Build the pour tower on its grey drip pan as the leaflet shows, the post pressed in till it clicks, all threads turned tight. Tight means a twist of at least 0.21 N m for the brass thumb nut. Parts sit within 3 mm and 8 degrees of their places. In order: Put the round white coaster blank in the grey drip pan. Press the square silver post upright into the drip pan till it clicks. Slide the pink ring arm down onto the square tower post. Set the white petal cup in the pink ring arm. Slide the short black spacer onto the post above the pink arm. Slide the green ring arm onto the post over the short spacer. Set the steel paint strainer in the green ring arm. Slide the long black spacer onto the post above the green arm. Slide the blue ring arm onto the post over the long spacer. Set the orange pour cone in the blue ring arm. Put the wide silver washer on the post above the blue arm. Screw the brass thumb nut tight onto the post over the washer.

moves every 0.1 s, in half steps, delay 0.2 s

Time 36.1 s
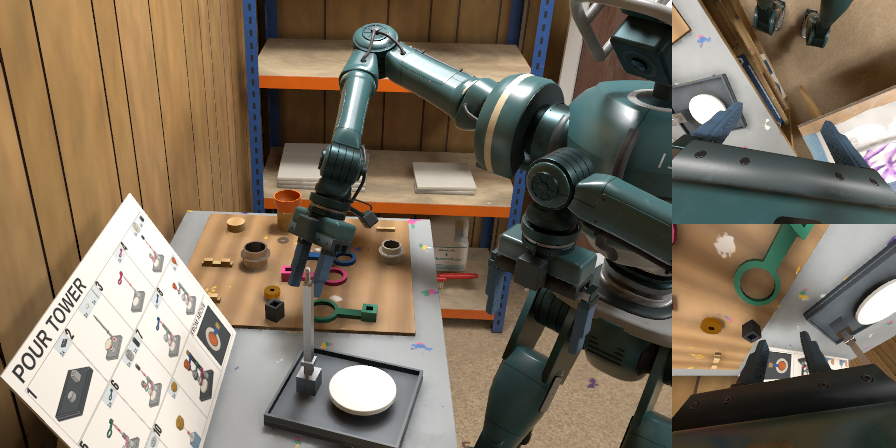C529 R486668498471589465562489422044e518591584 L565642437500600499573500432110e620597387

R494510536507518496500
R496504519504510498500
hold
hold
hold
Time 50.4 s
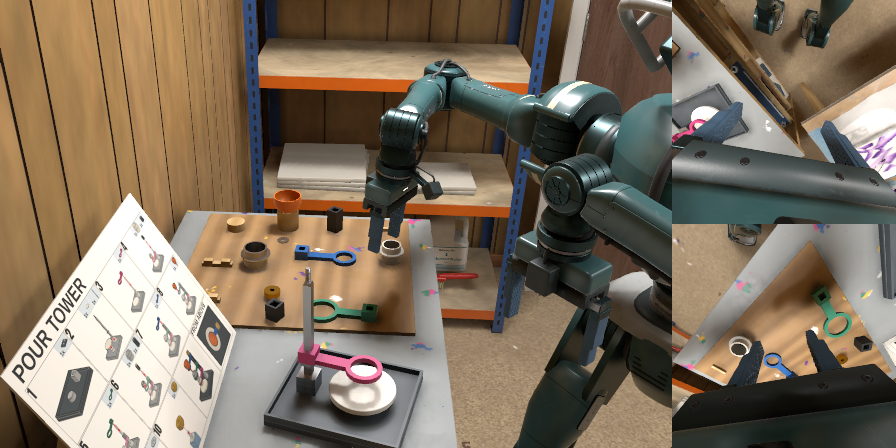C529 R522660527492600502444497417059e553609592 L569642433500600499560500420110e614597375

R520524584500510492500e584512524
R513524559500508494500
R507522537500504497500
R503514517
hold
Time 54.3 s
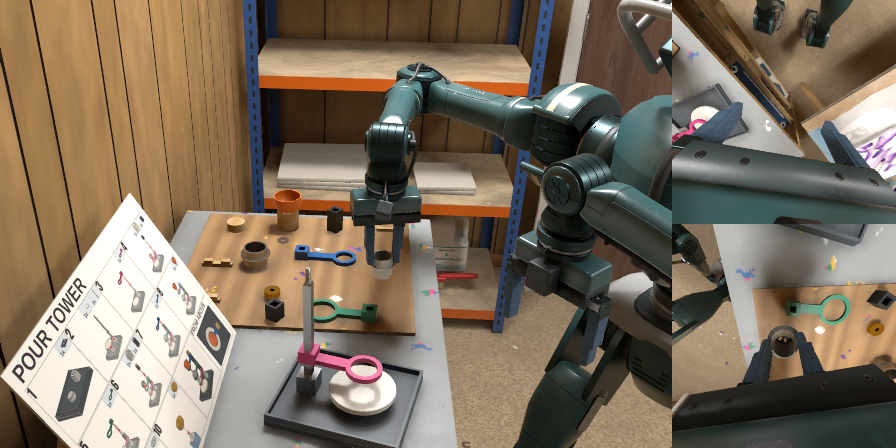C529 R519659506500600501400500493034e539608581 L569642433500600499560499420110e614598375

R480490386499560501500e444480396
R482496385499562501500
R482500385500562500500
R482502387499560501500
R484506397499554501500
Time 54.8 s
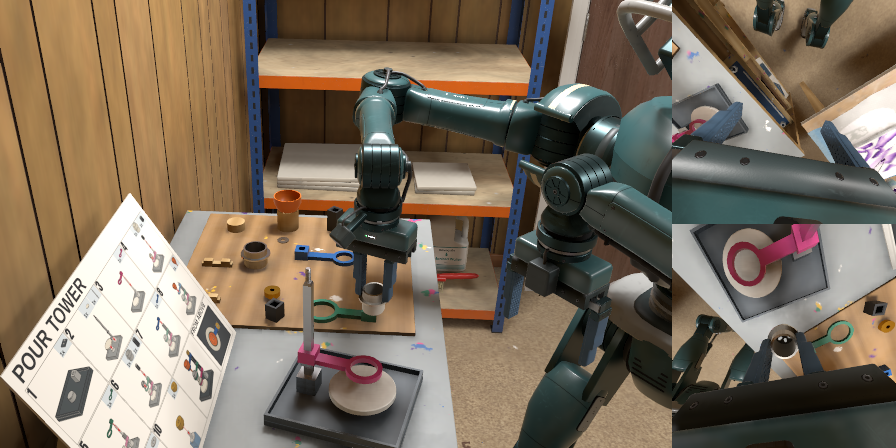C529 R514656474500600501412499548034e521602552 L569642433500600499561499420110e614598375

R484510411499546501500
R489516438499534501500
R493520463499520501500
R495514485497510500500
hold
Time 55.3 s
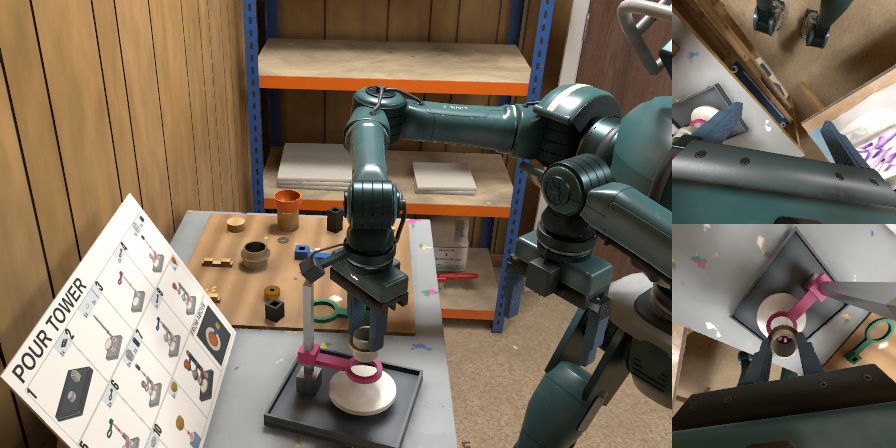C529 R511658451499600501440499580034e517602526 L569642433500600499561500420110e614598375

R499500501500500500500
hold
hold
R500500500
hold
hold
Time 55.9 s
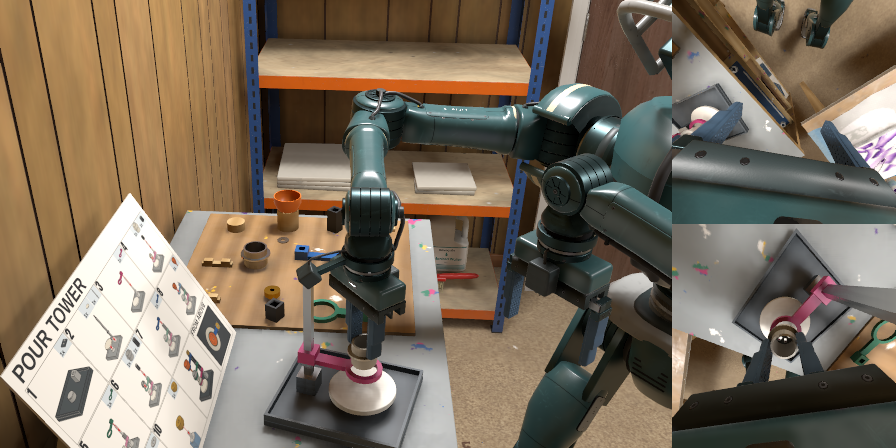C529 R510659450499600500442499581034e516602524 L569642433500600499561500420110e614598375

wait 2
R500504503
R500508503
R500508503
R500508500
R500508500
R500508500
R500506500
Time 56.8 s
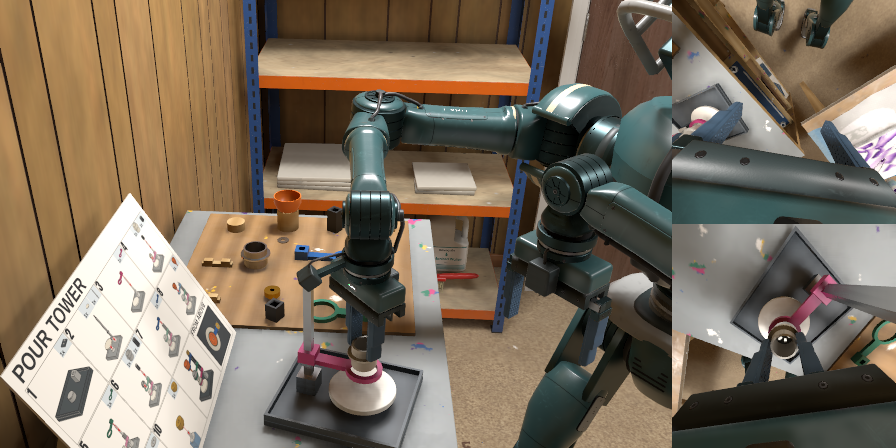C529 R510661450499600500442499581034e516603525 L569642433500600499561500420110e614598375

R500504500
R500504500
R500504500
R500504500
R500506500
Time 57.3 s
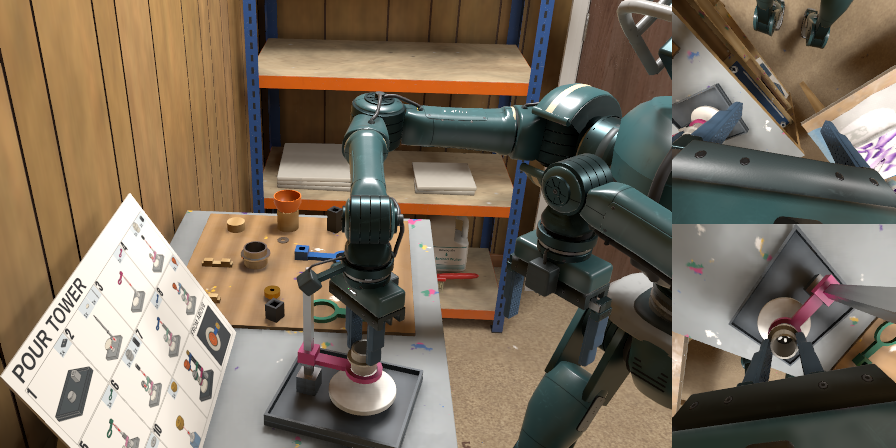C529 R510663450499600500442499581034e516604525 L569642433500600499561500420110e614598375

R500510500
R500512500
R500498500
hold
hold
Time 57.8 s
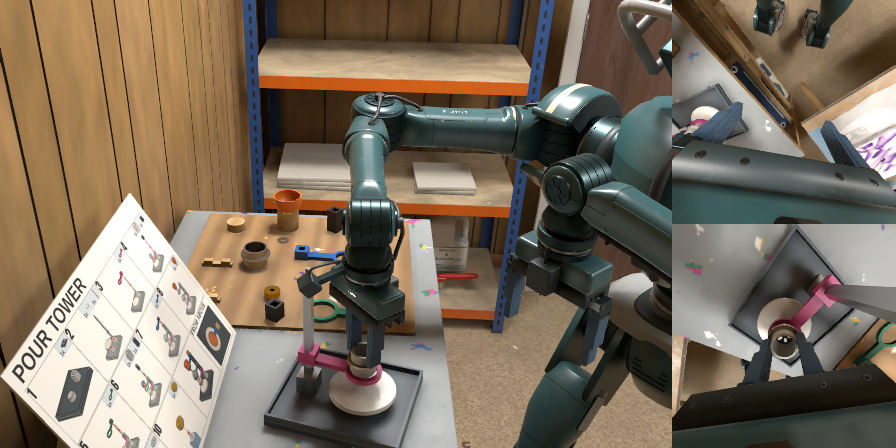C529 R510664450499600500442499581034e516604525 L569642433500600499560500420110e614598375

hold
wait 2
R501502501
R501504501
hold
hold
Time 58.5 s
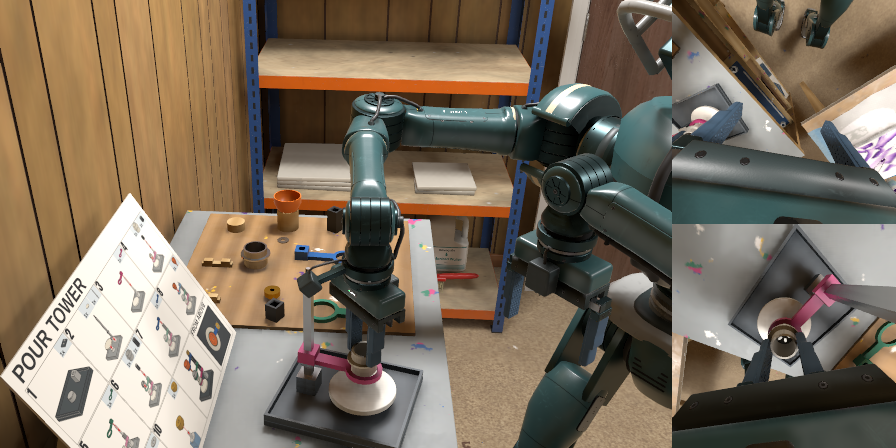C529 R510663450499600500442499581034e516604525 L569642433500600499560500420110e614598375

hold
R499498501
R499492501
R499490501500500497500
hold
hold
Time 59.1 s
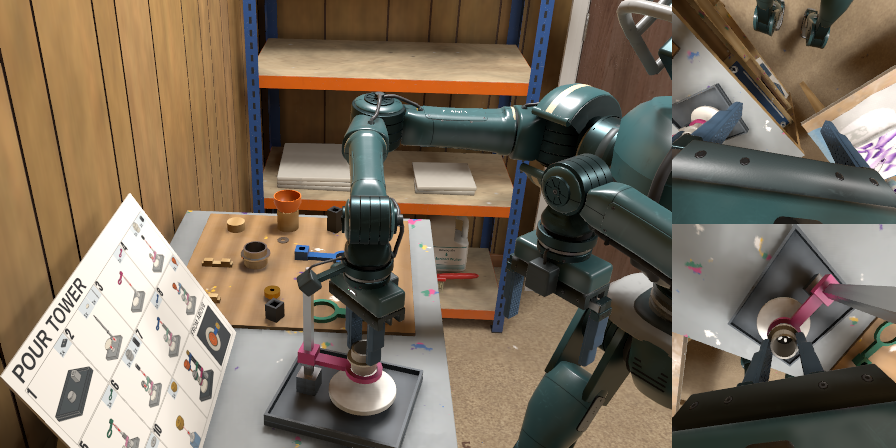C529 R510662450500600500442500581034e516604525 L569642433500600499560500420110e614598375

hold
R500502500
hold
R500504500
R500504500
R500504500
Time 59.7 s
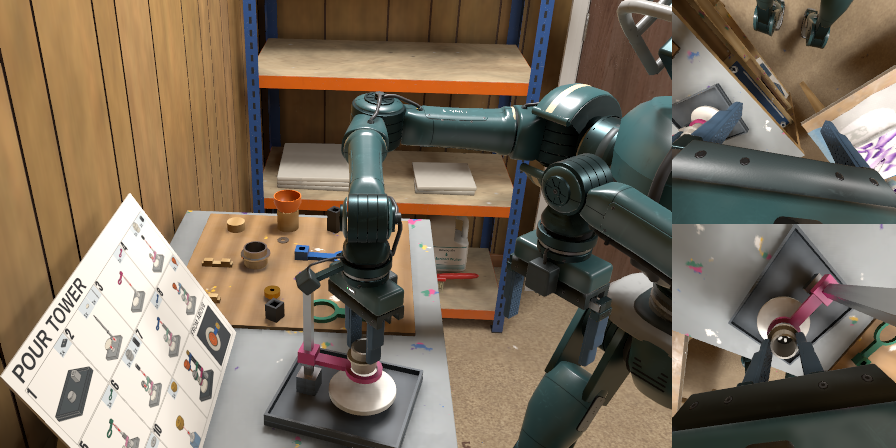C529 R510662450501600500442500581034e516604525 L569642433500600499560500420110e614598375

R500504500
R500506500
R500508500
R500510500
R500510497
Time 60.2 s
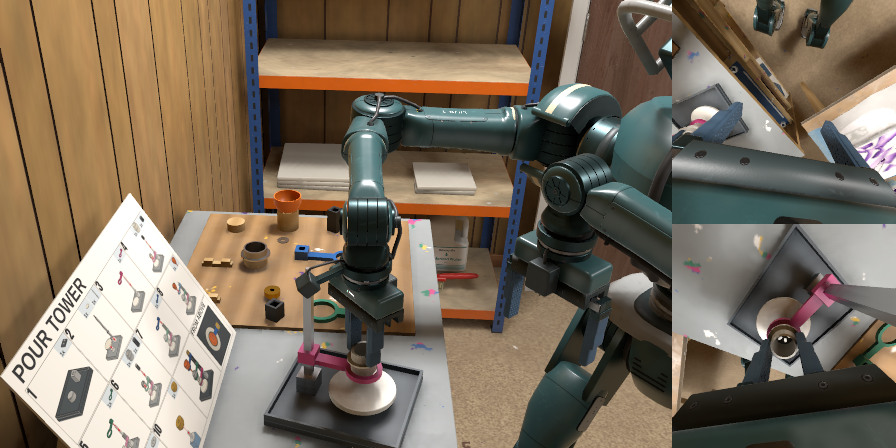C529 R510664450501600500442500581034e516605525 L569642433500600499560500420110e614598375

R500510497
R499512499
R500512500
R500508500
hold
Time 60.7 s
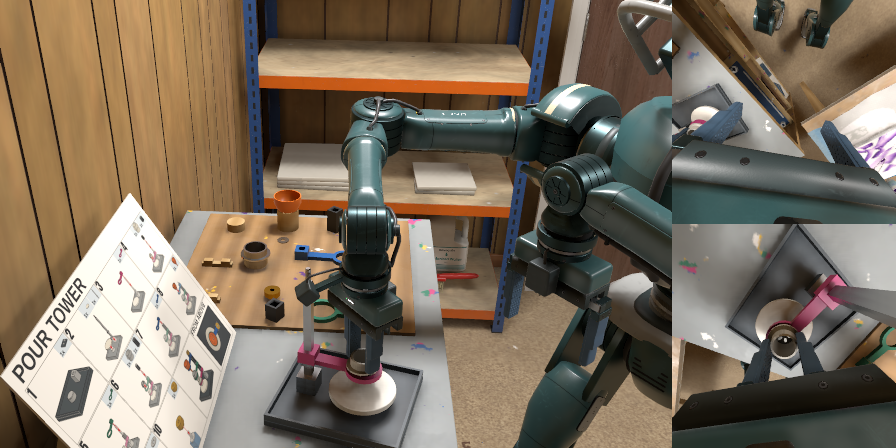C529 R510667450501600500442500581034e516606524 L569642433500600499560500420110e614598375

R500500500
hold
R500500500500500500516
hold
hold
hold
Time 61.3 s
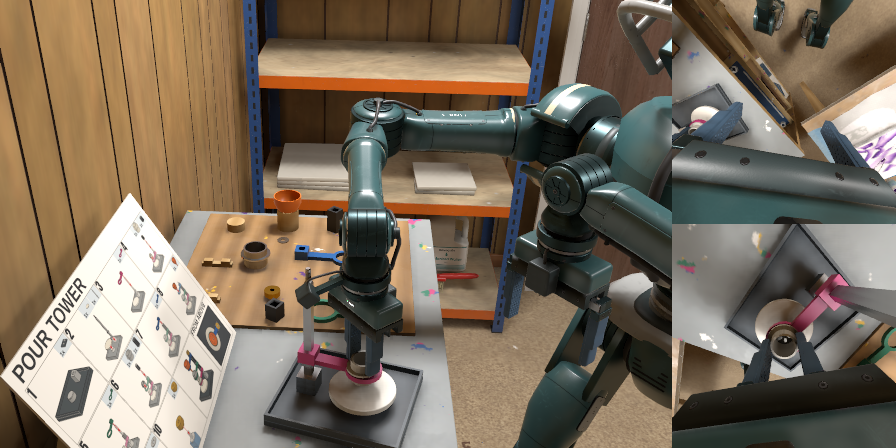C529 R510667450501600500442500581038e516606524 L569642433500600499560500420110e614598375

hold
hold
R499482501
R493464507497500503500e500476511
R478464529490494507500
R462476555482488513500
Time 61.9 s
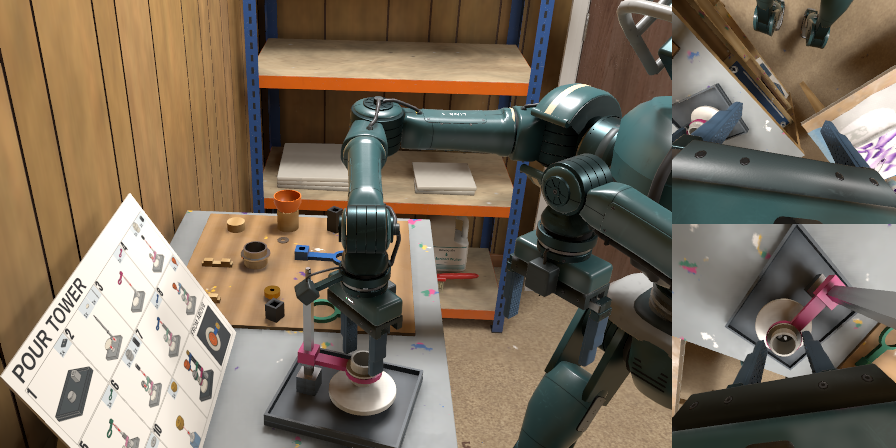C529 R510665450500600500442500581050e516606525 L569642433500600499560500420110e614598375

R449482573477484516500
R442480580474484519500
R439488583472484521500
R441498584474482522500
R439510583475484524500
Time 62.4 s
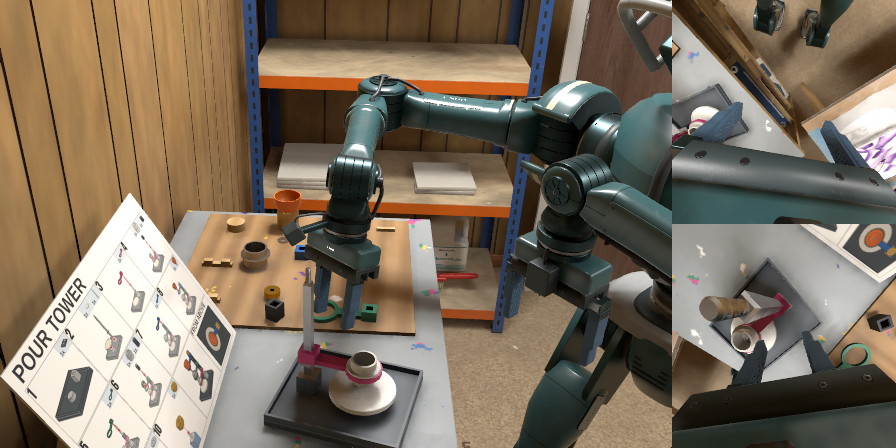C529 R497658468487597480432506573050e520604548 L569642433500600499560500420110e614597375

R439522583474484525500
R443532578475484524500
R445536574478486523500
R450538565480490522500
R457538558484492520500
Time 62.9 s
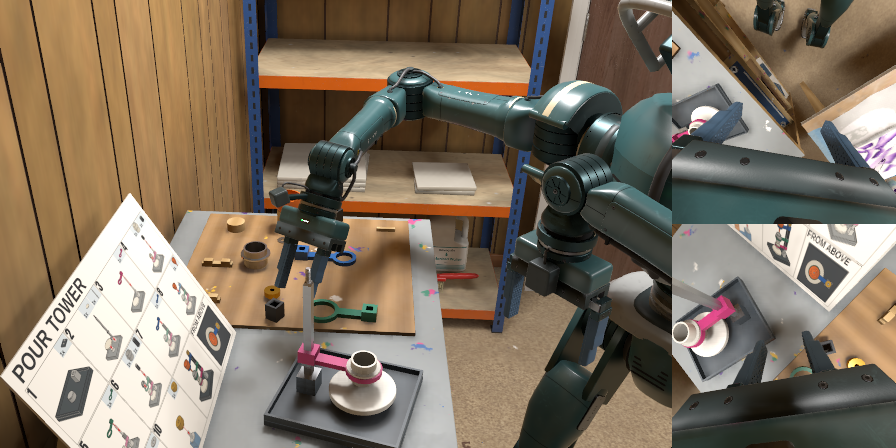C529 R481664490471585455420505560050e535609577 L569642433500600499560500420110e614597375

R470532543489494515500
R484524523495496509500
R493516510
hold
R500500500
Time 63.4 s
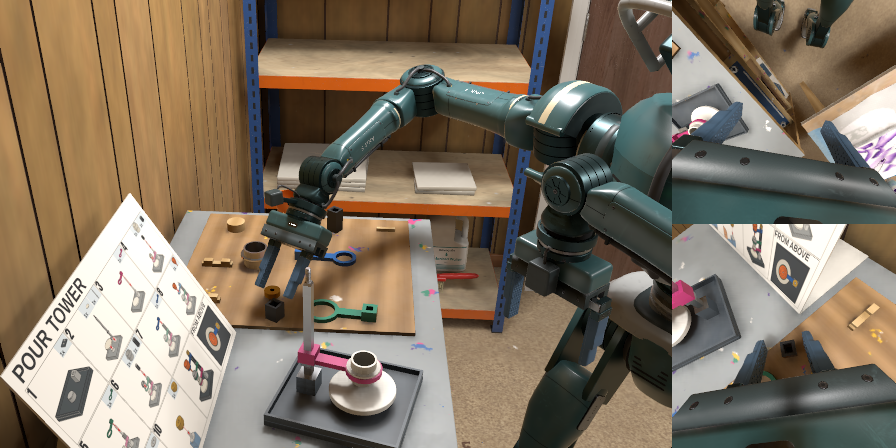C529 R473672502464575444416500554050e543610584 L569642433500600499561500420110e614597375

hold
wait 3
R500514500500500500492
R500528500
R500538500
R500540500
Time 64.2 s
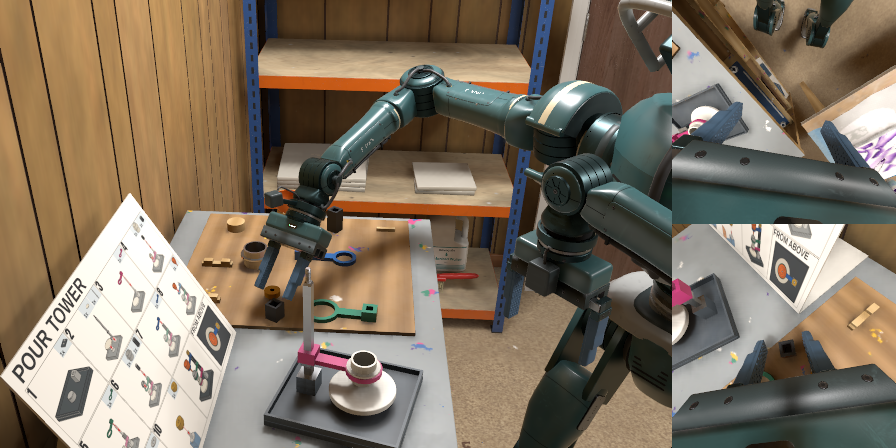C529 R473673502464575444416500554045e542610584 L569642433500600499560500420110e614597375

R500532500
R500522500
hold
R500504500
R500500500
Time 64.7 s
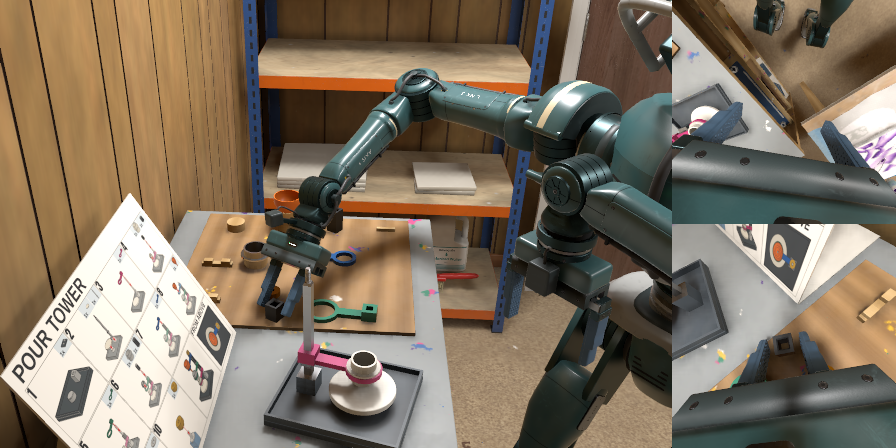C529 R473682502464575444416500554042e540611582 L569642433500600499560500420110e614597375

hold
R500500500500500500460
R500500500500500500460
R500500500500500500460
hold
hold
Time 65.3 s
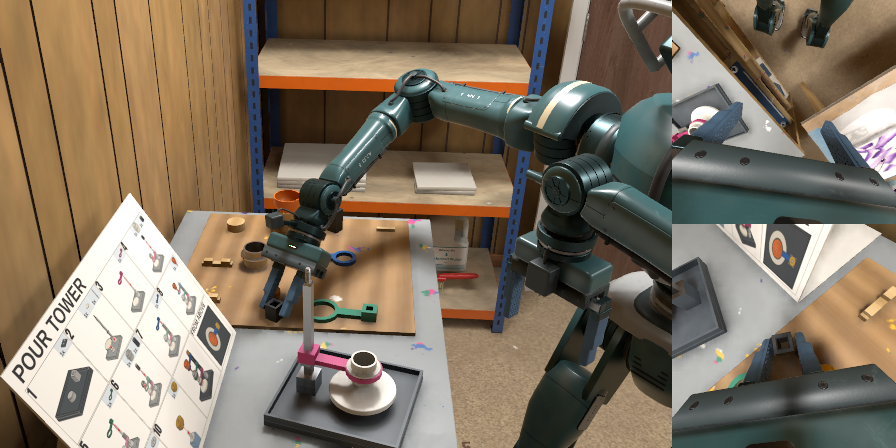C529 R473683502464575444416500554027e540611582 L569642433500600499560500420110e614597375

hold
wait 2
R500480500
R500456500
R503430494
R505414486499498499500
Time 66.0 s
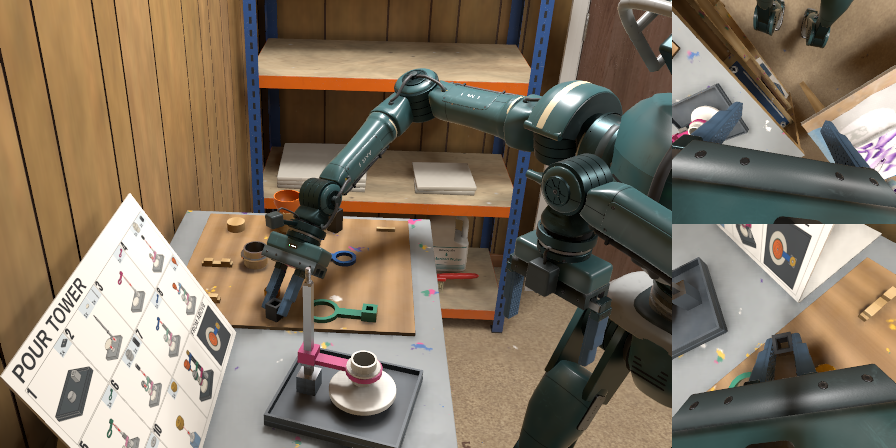C529 R473681502464575444416500554023e541611582 L569642433500600499560500420110e614597375

R510402469500494500500
R515398451500492500500
R521400440501490499500
R523402434501490499500e471488473
R527408427500488500500e466482466 Le501496501
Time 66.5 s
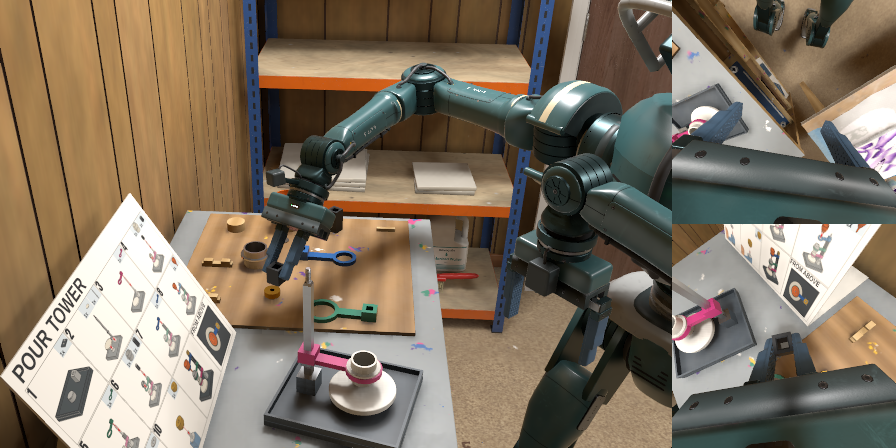C529 R475658495466575443414500551023e542609584 L569642433500600499560500420110e614597375

R528414423500488500500
R532422415500486500500
R535434410499484499500
R534448411497486500500
R531464420499488501500
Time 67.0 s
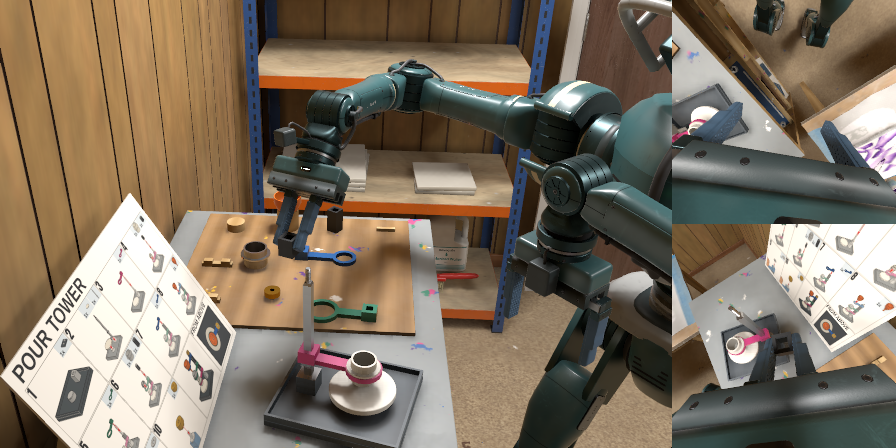C529 R483633475473575440409500541023e532604573 L569642433500600499561499420110e615597375

R522484441500490500500
R514502461500494500500
R508506483
hold
hold
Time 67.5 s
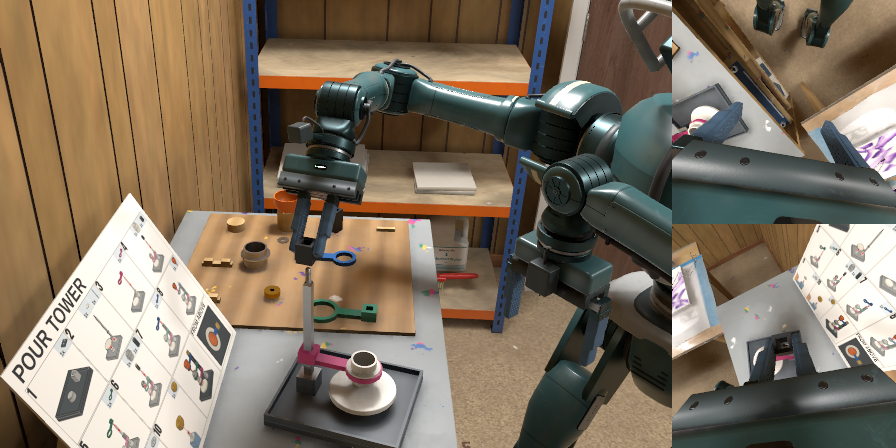C529 R490625456479575437405500532023e525601560 L569642433500600499560500420110e615597375

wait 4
R500502500500498500500
R499504499
R499506499
R500510500
R500512500
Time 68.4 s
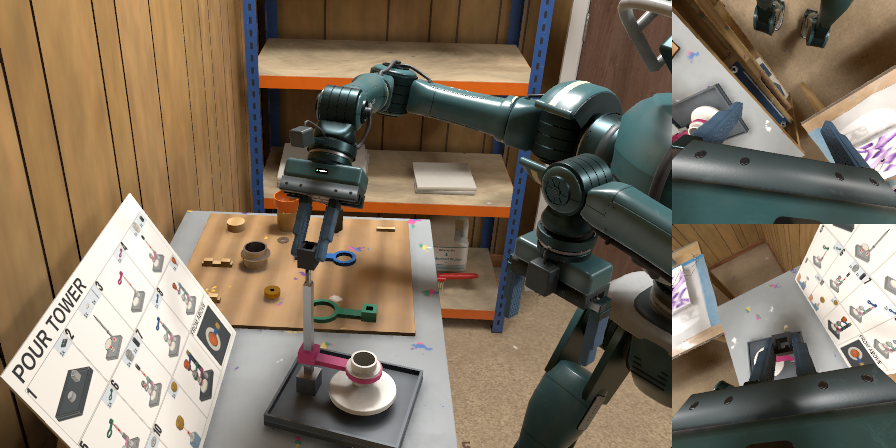C529 R490626456479575437405500531023e524601560 L569642433500600499560500420110e615597375

R500512500
R500510500
R500510500
R500512500
R500512500
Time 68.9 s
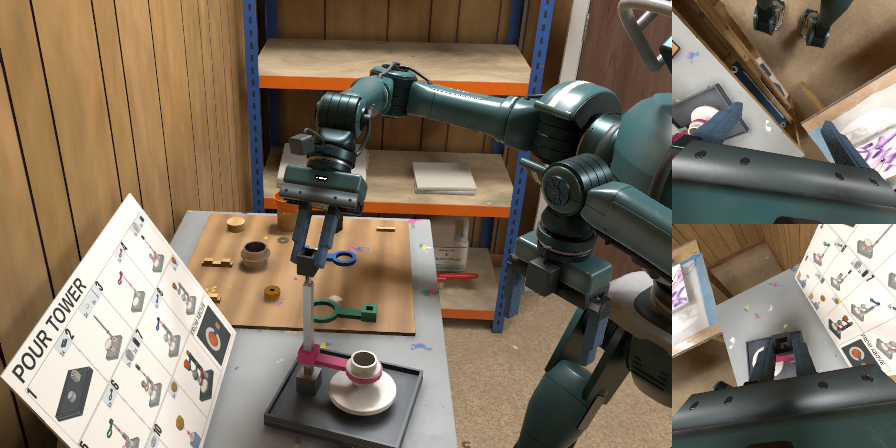C529 R490629456479575437405500531023e524602560 L569642433500600499561500420110e615597375

R500510500
R500510500
R500510500
R500510500
R500510500
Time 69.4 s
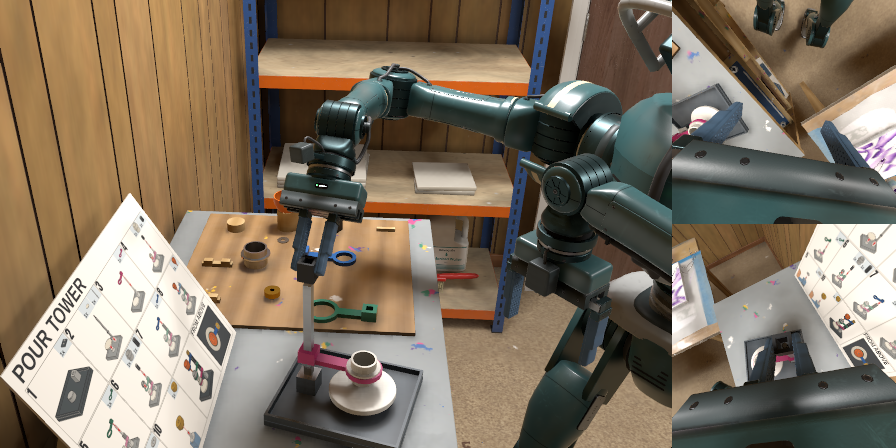C529 R490632456479575437405500531023e524603561 L569642433500600499560500420110e615597375

R500510500
R500510500
R500512500
R500510500
hold
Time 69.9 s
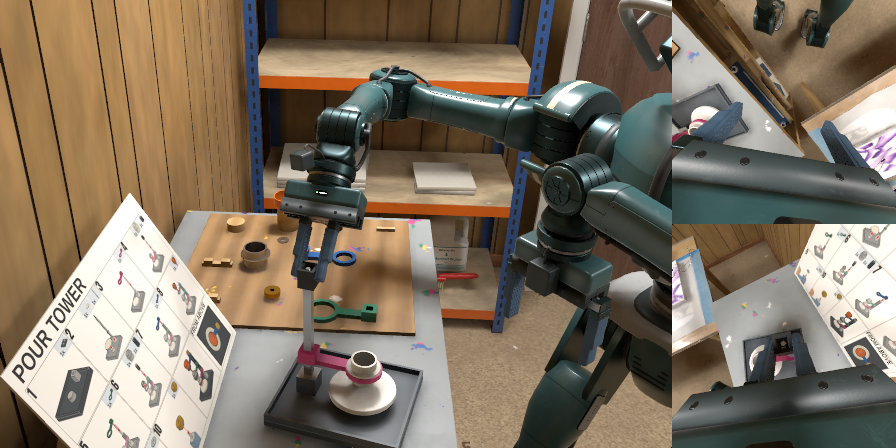C529 R490635456479575437405500531023e525604561 L569642433500600499560500420110e615597375

hold
R500512500
R500526500
R500540500
R500548500
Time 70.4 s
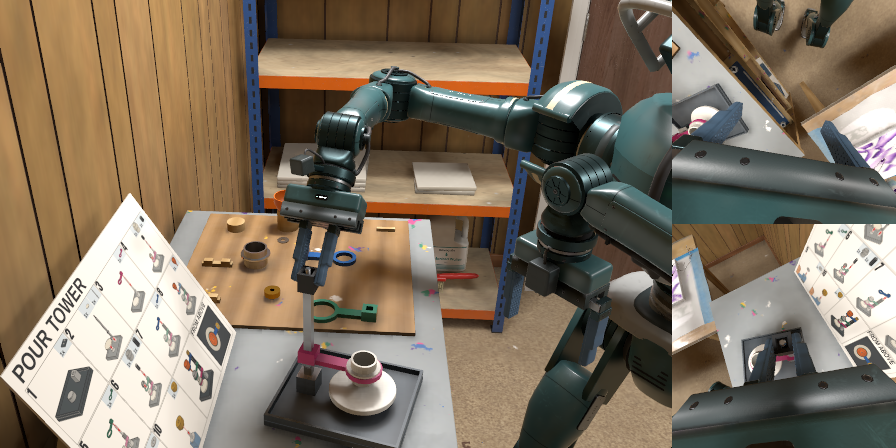C529 R490637456479575437405500531023e525605561 L569642433500600499560500420110e615597375

R500554500
R500554500
R500552500e499506499
R500548500
R500540500
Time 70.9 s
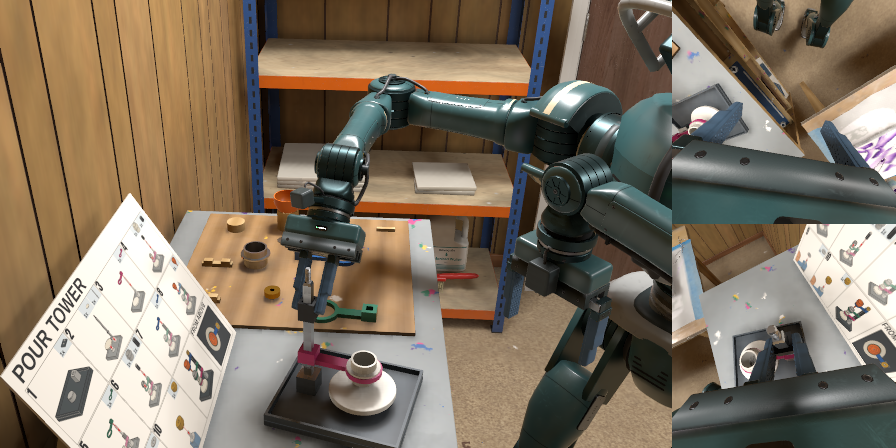C529 R490650456479575437405500531023e525608562 L569642433500600499560500420110e615597375

R500534500
R500526500
R501522501
R500516500
R500510500
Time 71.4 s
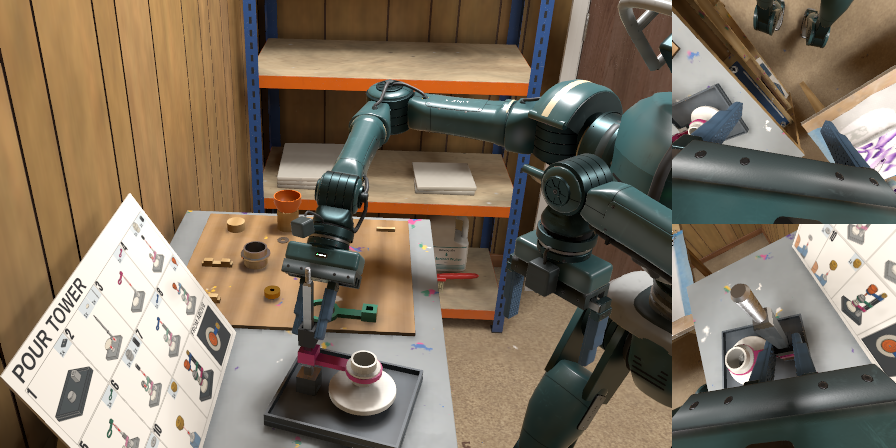C529 R490660456479575437405500531023e525610561 L569642433500600499560500420110e615597375

hold
hold
R500502500500500500513
hold
hold
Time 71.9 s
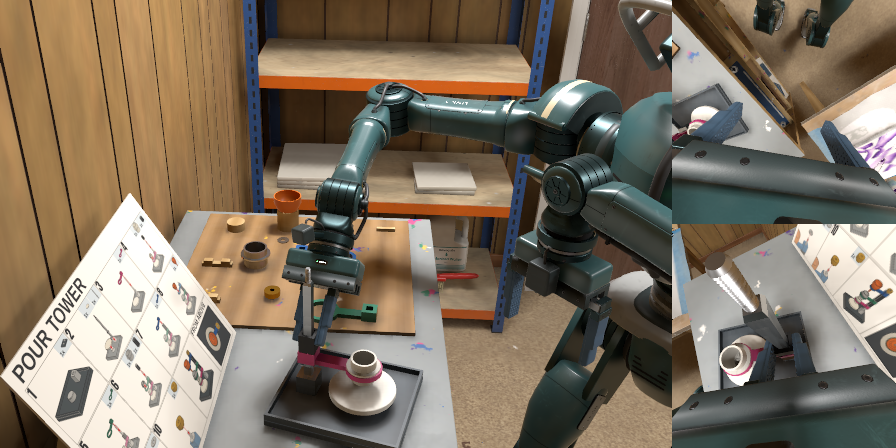C529 R490663456479575437405500531023e525611561 L569642433500600499560500420110e615597375

hold
hold
hold
R505484513500500500516
R509472528503496500500
R515474536510484504500
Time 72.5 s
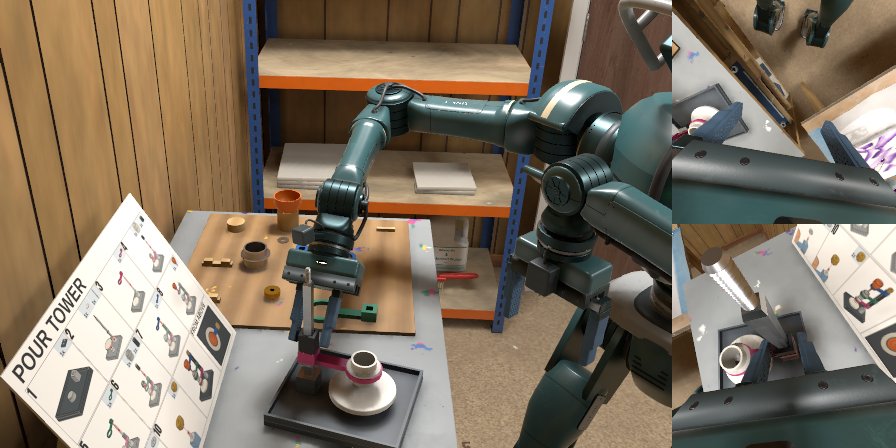C529 R490663456479575437405500531036e525611561 L569642433500600499560500420110e615597375

R518482539519470506500
R523488540521460506500
R524492542523454508500
R526494543521452506500
R524494544520450505500
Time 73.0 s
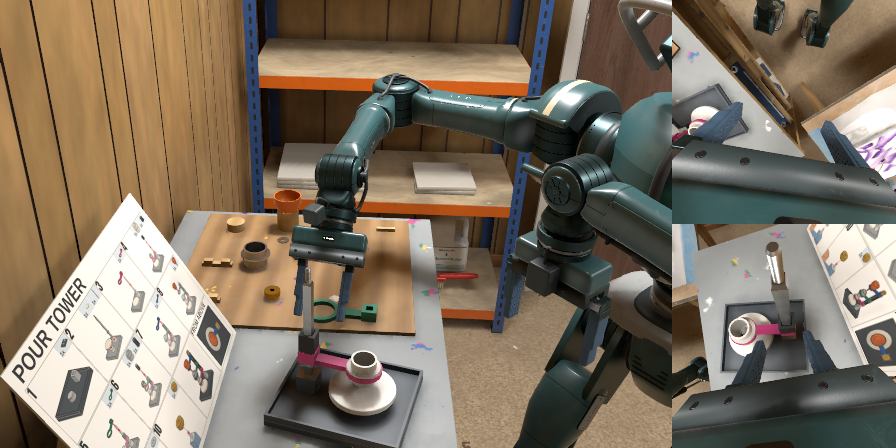C529 R494657465488581443401494511052e528609567 L569642433500600499560500420110e615597375

R524496544519448504500
R524502544514450502500
R524508544513448501500
R524512544513448498500
R524516544511448497500
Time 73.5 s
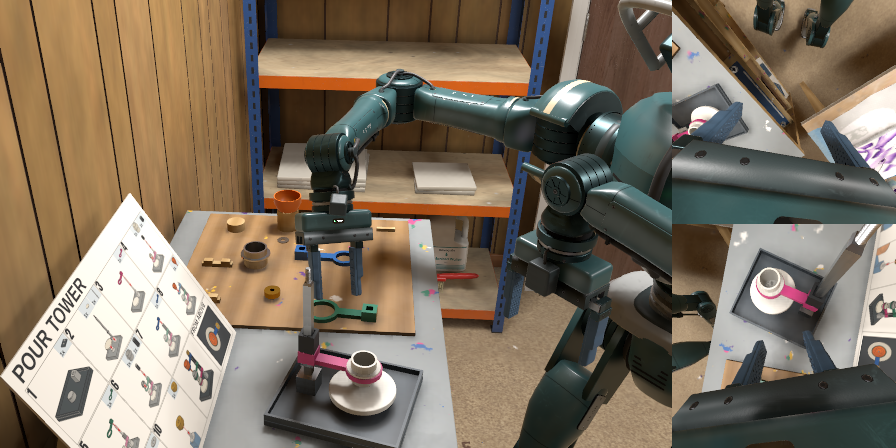C529 R501656477508590457407491463052e529608569 L569642433500600499560500420110e615597375

R524520544507448496500e499498501
R526526546504448493500e500500503
R526530546503446491500e500504500
R524532544501446490500
R524534544500448489500
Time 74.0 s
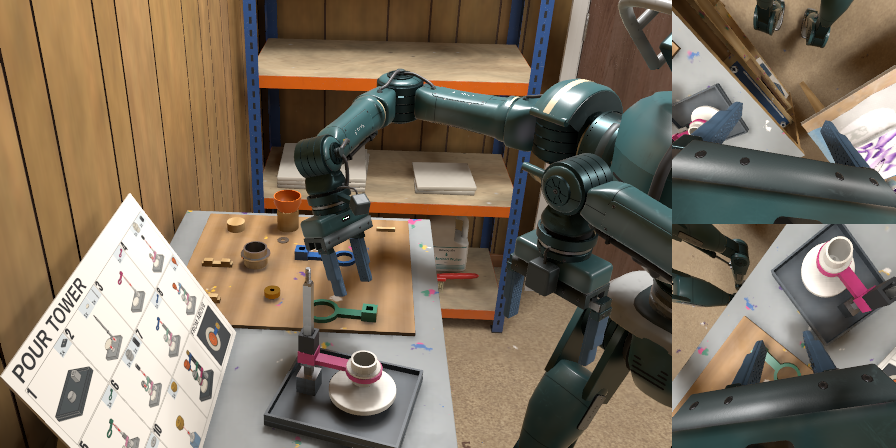C529 R508661490529592474436498423052e529608569 L569642433500600499560500420110e615597375

R521534542497454489500
R518532536497460489500
R514528526497472492500
R508524515498482496500
R504516507500492497500
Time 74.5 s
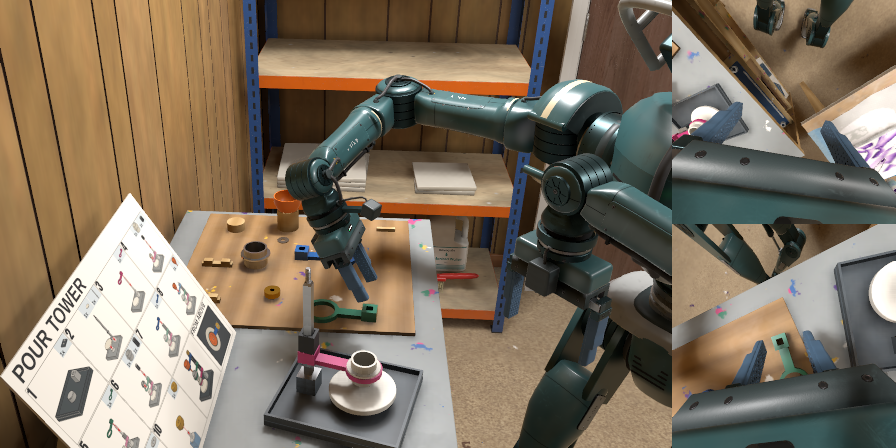C529 R514670501546588490477501403052e529610569 L569642433500600499560500420110e615597375

R501506501
R500500500500500500500
hold
hold
hold
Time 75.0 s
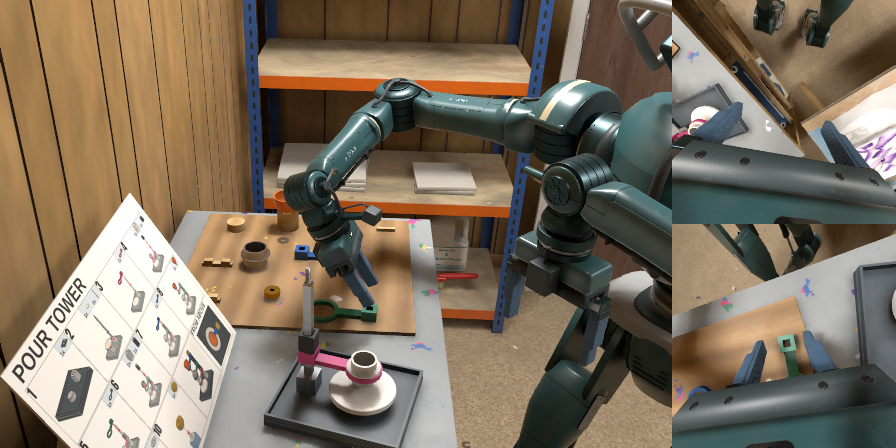C529 R516673503550587493485501401052e529611569 L569642433500600499560500420110e615597375

hold
R500514500500500500492
R500528500
R500538500
R500540500
R500532500
R500522500
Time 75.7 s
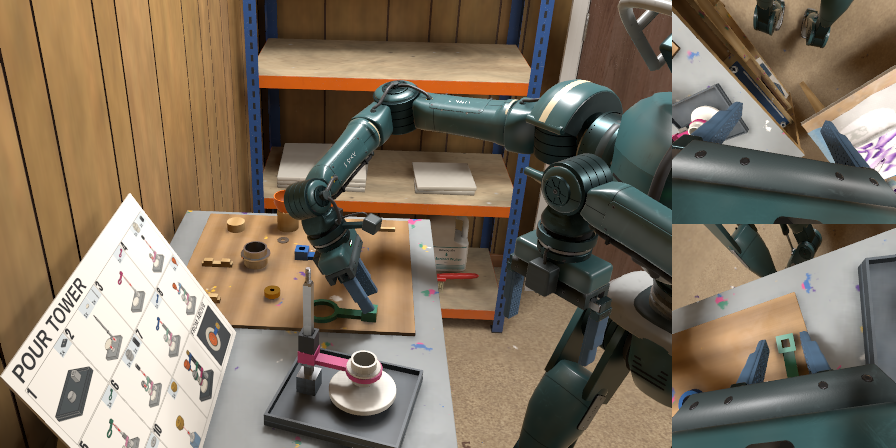C529 R516679503550587493485501401044e529613568 L569642433500600499560500420110e615597375

R500512500
hold
hold
hold
R500500500500500500460
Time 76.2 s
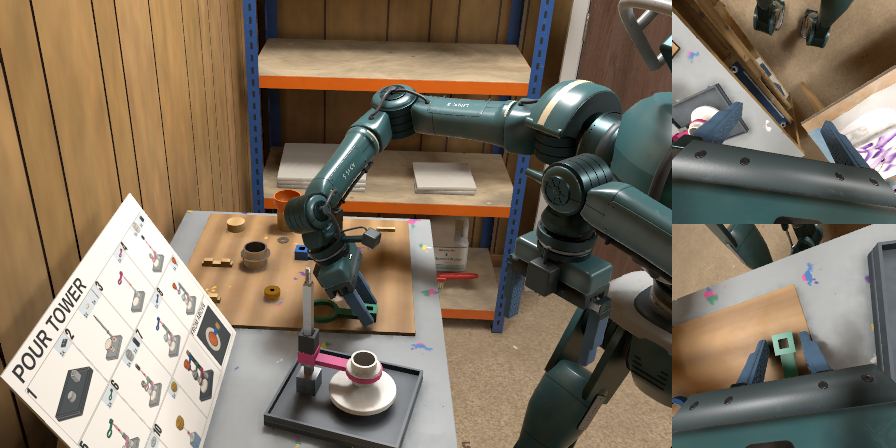C529 R516684503549587493485501401044e528614567 L569642433500600499560500420110e615597375

R500500500500500500460
R500500500500500500460
R500500500500500500466
hold
hold
hold
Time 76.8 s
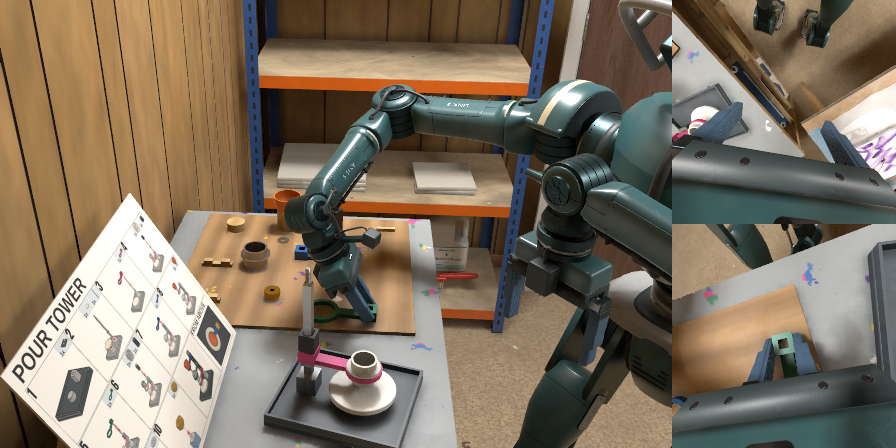C529 R516684503549587493485501401025e528614567 L569642433500600499560500420110e615597375

hold
R499478499501502501500
R497456497504506501500
R494446489512520505500
R491444481522534509500
R486452476526544513500e491478489
R485460472527550515500
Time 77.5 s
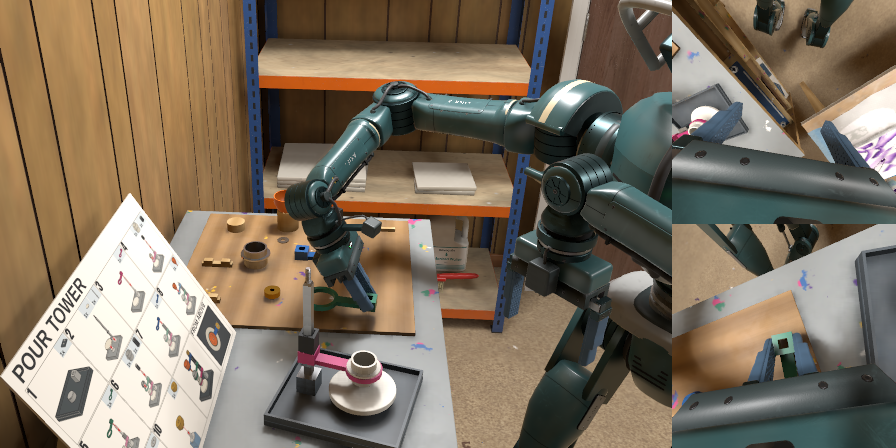C529 R515676502547588493478504403025e528612568 L569642433500600499560500420110e615597375

R485464469527554515500
R485466469525554515500
R483466471522554518500
R485466472520556516500
R485466472519556518500
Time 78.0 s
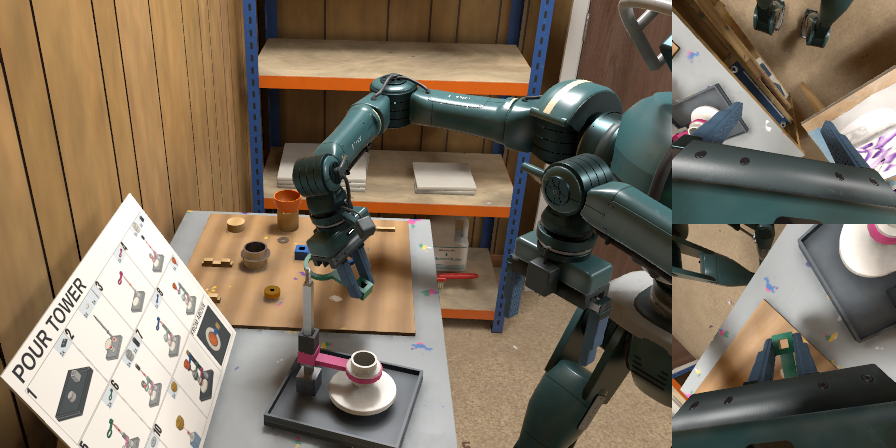C529 R511665495533594497435520427025e526608563 L569642433500600499560500420110e615597375

R483466471516558518500
R483466471513558518500e489480473
R485466472513558518500e489476471
R485466472512558519500e491476472
R485466472509558519500
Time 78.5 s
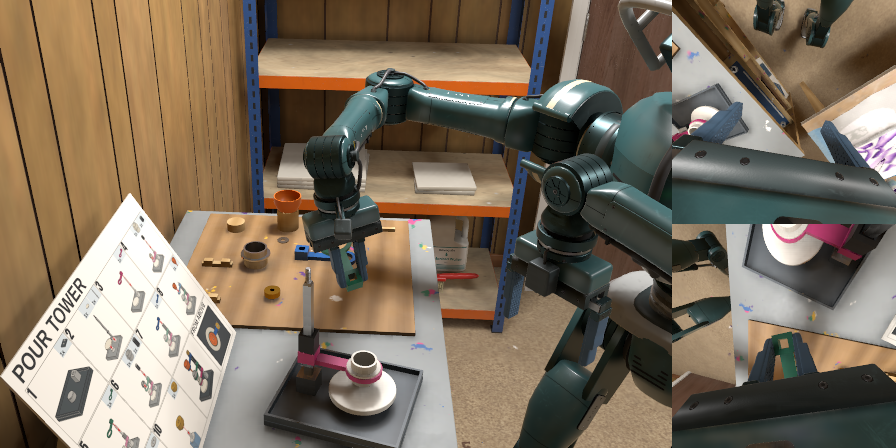C529 R506656487516599500405515474025e523604557 L569642433500600499560499420110e615597375

R483464471506558520500
R483464471506558520500
R483464471504558520500
R485466472501558523500
R485464472498558523500
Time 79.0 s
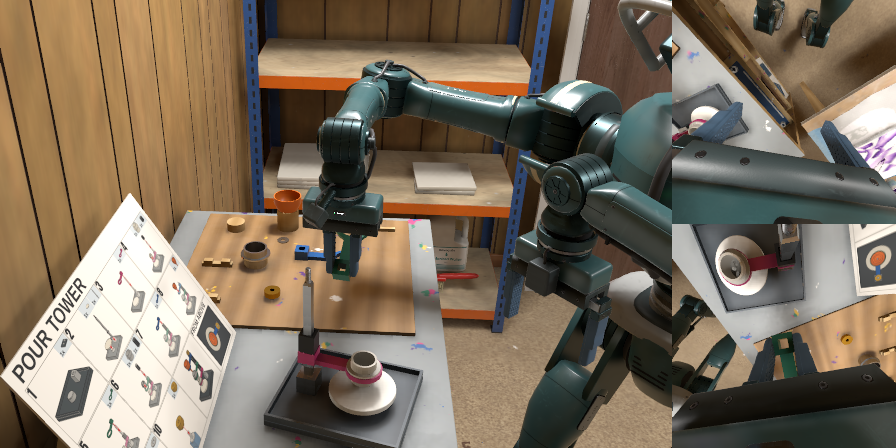C529 R502646479499600505404498529025e520598549 L569642433500600499560499420110e615597375

R485464472497558521500
R483464471495558523500
R483464471494556524500e499474466
R485464472491556524500e502470466
R485464472489556523500
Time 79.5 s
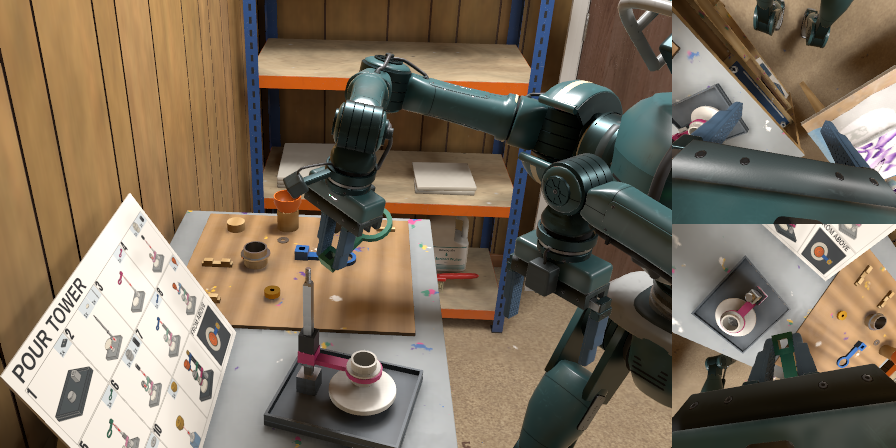C529 R498636471481598508437482575025e519592540 L569642433500600499560499420110e615597375

R485464472487554523500
R483464471485554525500
R483466471484554526500
R485472472481552526500
R486486474481546523500
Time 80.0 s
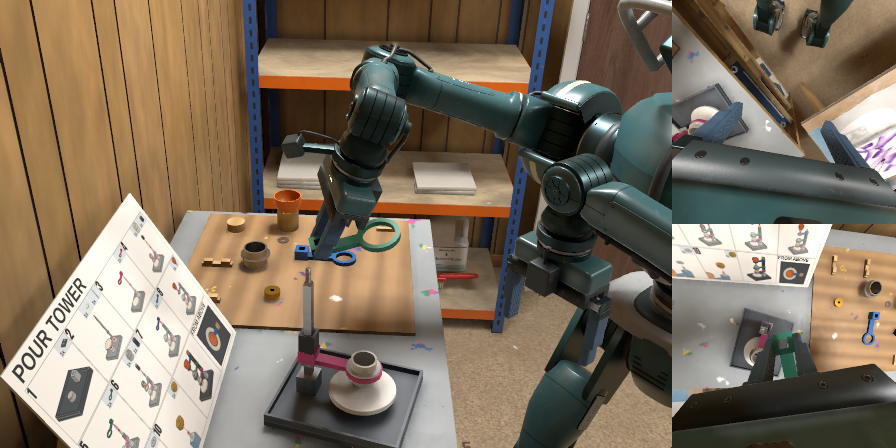C529 R493626464465593512487482598025e520586531 L569642433500600499560499420110e615597375

R488500478484540520500
R492518488488526513500
R497528494493512507500
R499522499
R500508500500502500500
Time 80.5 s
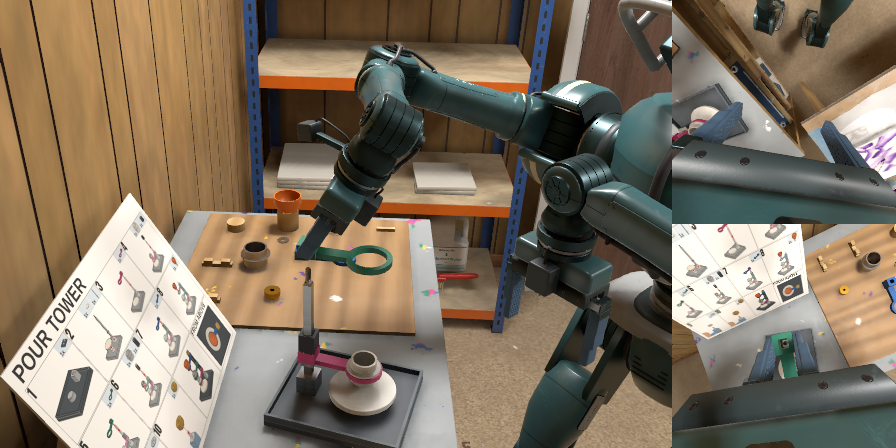C529 R490624457452587515528499596025e520584524 L569642433500600499560500420110e615597375

R501500499
hold
hold
hold
hold
